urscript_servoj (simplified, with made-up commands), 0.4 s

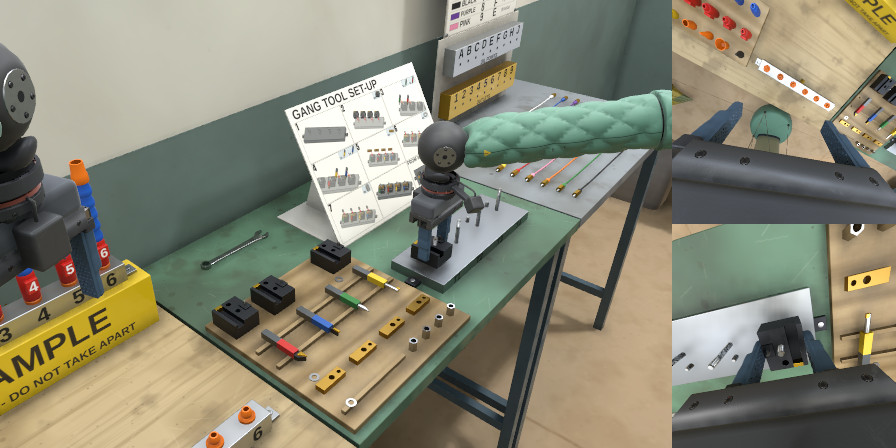R joints 53 95 -62 113 -91 80 -144, 552 -669 916, 0 0 -100, 30 96 0, 52. L joints 107 28 -87 98 -74 98 -109, 745 4 1205, 0 0 -100, 0 -100 0, 110. Torso joints 642. Camera 351 267 1559, 33 -78 -53, -92 -40 0
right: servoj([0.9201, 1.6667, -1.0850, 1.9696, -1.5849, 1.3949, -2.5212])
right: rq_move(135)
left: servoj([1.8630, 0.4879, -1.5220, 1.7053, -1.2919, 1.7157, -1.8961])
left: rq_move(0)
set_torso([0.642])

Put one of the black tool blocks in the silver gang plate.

right: servoj([0.9111, 1.6662, -1.0901, 1.9742, -1.5936, 1.3795, -2.5142])
right: rq_move(156)
left: servoj([1.8648, 0.4948, -1.5197, 1.7133, -1.2908, 1.7153, -1.8944])
